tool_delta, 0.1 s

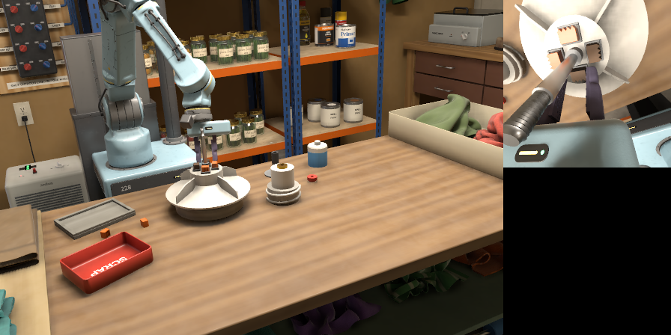R -149 401 1105, 2 94 -34, -100 0 -6, 27. Base. Camera 521, -2 37 93, 100 6 0

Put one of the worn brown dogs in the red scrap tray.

R500500500500500500481 B500500500
